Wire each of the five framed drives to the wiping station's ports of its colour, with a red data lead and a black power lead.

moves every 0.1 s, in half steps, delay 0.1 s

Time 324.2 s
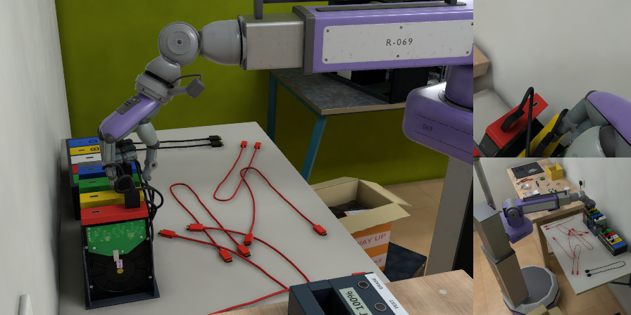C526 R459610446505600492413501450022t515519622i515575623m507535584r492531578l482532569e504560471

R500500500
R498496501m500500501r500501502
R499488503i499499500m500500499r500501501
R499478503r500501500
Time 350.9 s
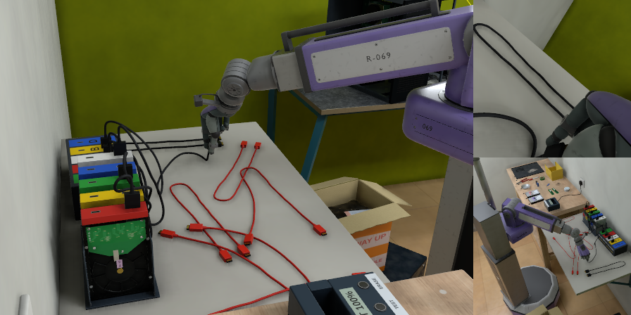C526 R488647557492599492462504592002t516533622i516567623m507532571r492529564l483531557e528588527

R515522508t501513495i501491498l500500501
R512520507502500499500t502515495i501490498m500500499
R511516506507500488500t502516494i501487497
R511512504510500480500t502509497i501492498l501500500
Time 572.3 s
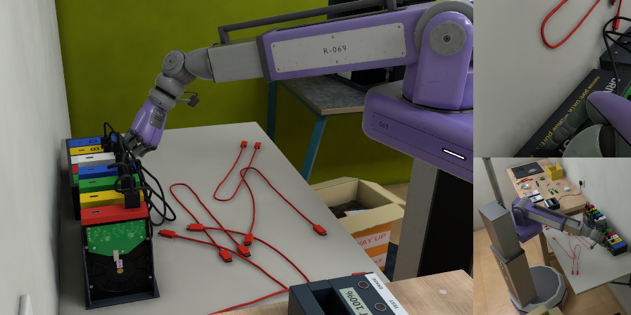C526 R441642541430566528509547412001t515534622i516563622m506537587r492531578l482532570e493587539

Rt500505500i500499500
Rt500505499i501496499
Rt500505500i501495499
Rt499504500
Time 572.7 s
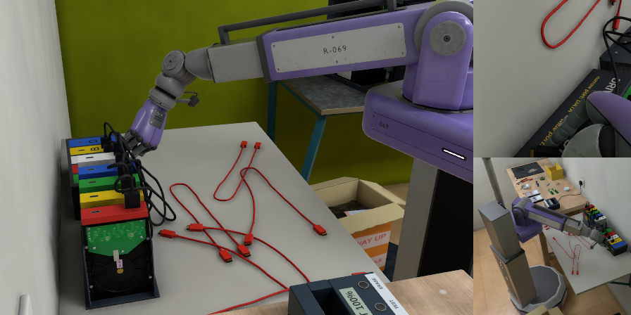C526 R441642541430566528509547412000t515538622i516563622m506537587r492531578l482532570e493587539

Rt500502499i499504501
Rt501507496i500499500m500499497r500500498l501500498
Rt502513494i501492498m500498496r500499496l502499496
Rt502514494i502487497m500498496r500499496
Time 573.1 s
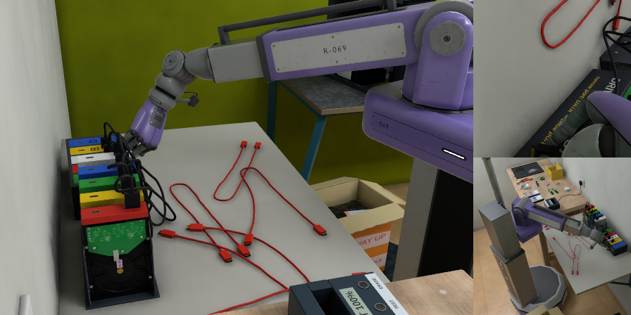C526 R441642541430566528509547412000t516541621i516563622m506537586r492531577l482532569e493587539

Rt501513495m500498496r500499496l502500496
Rm500498496r500499496l502500496
Rt501513495i501488497m500498496r500499496l501499496
Rt501514495i501487497m501498496r500499496l501499496
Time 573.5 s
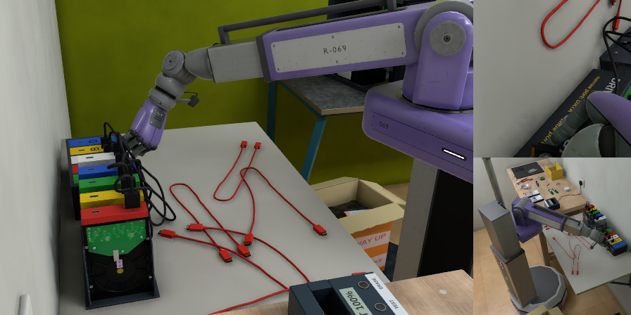C526 R441642541430566528509547412000t516542621i516562622m506536583r492530573l483531564e493587539

Rm501499496r500499496l500499496
Rt501516494m501499496r500499496
Rm500499496r500499496l500500498
Rm500499496r500500496l501501499
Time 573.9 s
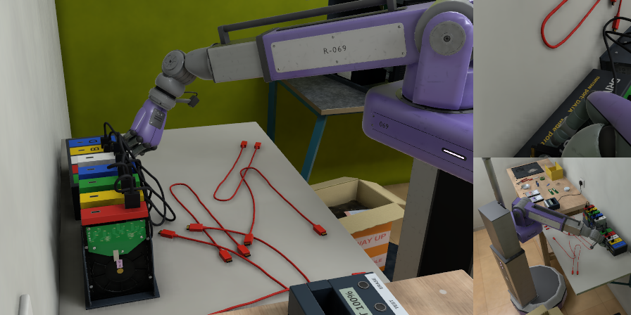C526 R441642541430566528509547412000t515542622i516560622m507535581r492528568l483530559e493587539

hold
R503500501t502516493m500499496r500500497l500501499
R511502506503498501500
R524504513507498501500m500499496r500500497
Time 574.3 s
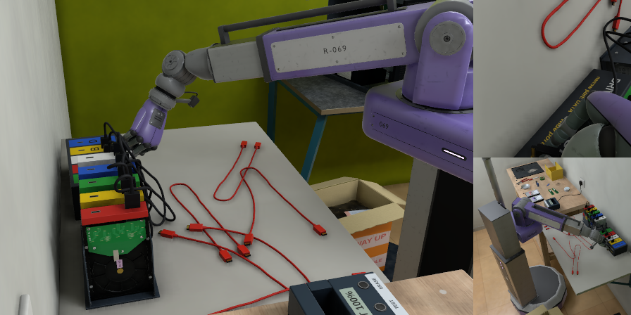C526 R442642541430566528509547412000t515542622i516560622m506535578r492528566l484531557e493588539

R530508517510498502500m500499496
R531512519510498502500
R524518518510498502500m500499496
R518522516510498502500
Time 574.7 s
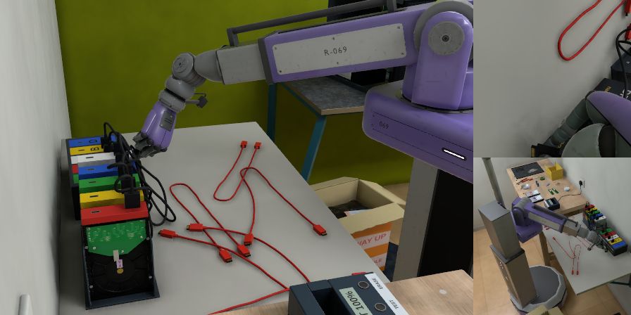C526 R447644545429563531510552415000t515542622i516560622m506534574r492528564l483531557e498589540

R512524512509498500500
R509522509509498500500m501499498
R508522507507498501500
R505518506507498501500
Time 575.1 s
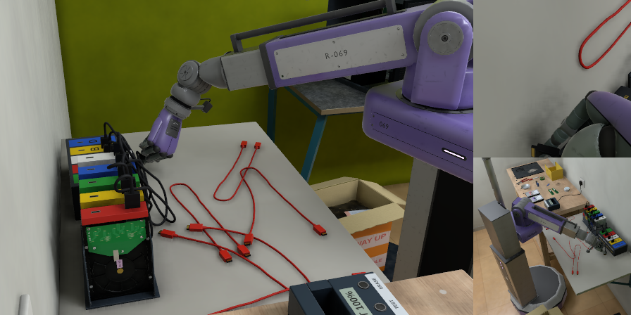C526 R449649547428561533511557419000t515542622i516560622m507533571r492528564l483531557e501592540

R504510503
hold
hold
R500500500
hold
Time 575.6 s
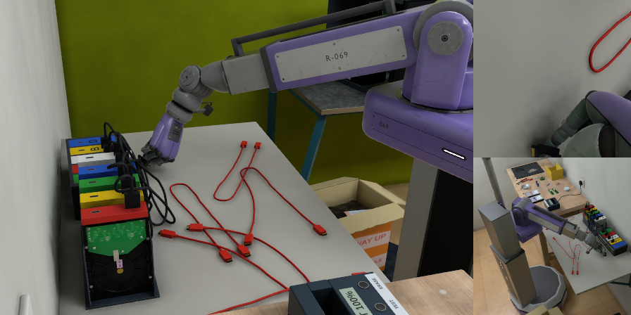C526 R450651548427560534511559420000t515542622i516560622m507533571r492528564l483531557e502594540

hold
Rt502512495i501491498
Rt500504498i500497499r500500499
Rt500499500i500501500r500500501
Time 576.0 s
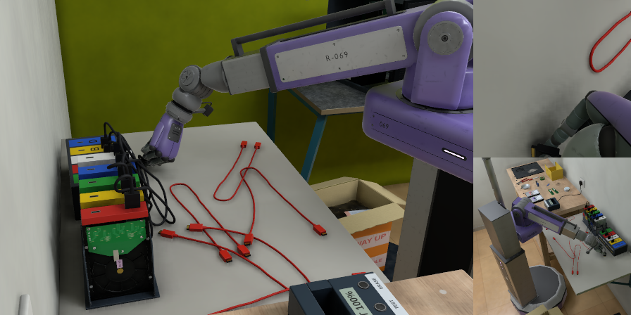C526 R450651548427560534511559420000t515542622i516560622m507533571r492528564l483531557e501594540

Rr499500500
Rt500499500r500500499
Rt500499500i500501500r500500499
Rt500497500i499502501
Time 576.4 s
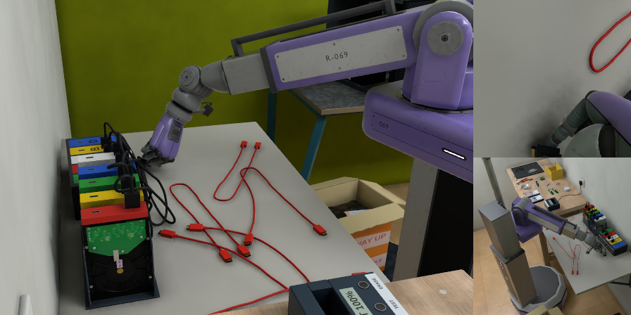C526 R450651548428560534511559420000t515540622i516562622m507533570r492528565l483531557e501594540

Rt501491500i499506501m500500504r500500503l500500503
Rt501488500i499509501m499501507l500500505
Rt500491500i499505501m499500509r499502509l500501510
Ri500505500m499502509l500501506
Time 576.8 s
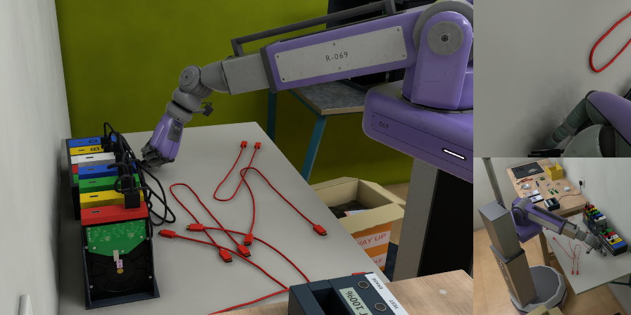C526 R450651548427560534511559420003t515532622i515566623m507533574r492528567l483531559e501594540

Rt500499500i500505500m500502506r499501504
Ri500506500m500503505r500501503l500501502
Rm500501503r500501503l500501503
R502498499i500507500m500501503r500501503
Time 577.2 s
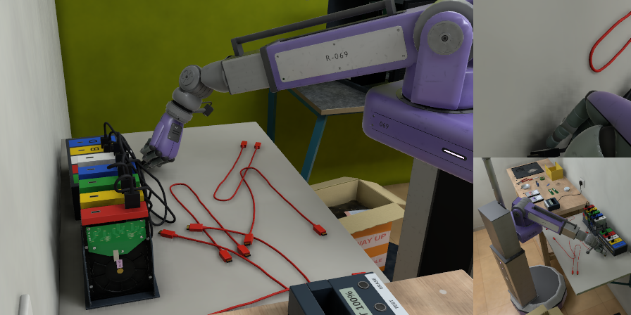C526 R450651548427560534511559420008t515528622i515567623m507535582r491530574l482532565e501594540

R506496499r500501502l500500504
R511494499m500501502
R517490499i500505501l500500502
R522488499
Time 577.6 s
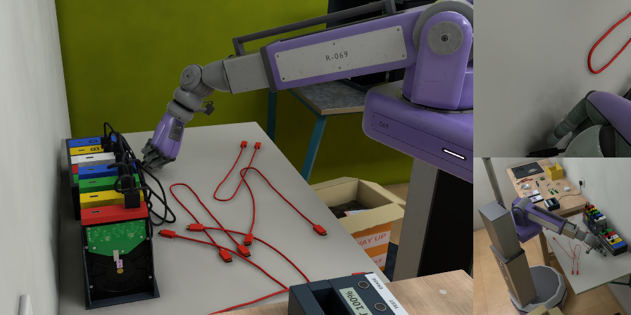C526 R451651548427560534511559420011t515528622i515571623m507536586r492531578l482532569e502594540

R526486499i500499500
R527486501i500495500
R529484502i500494500l500500501
R529486500i500495500
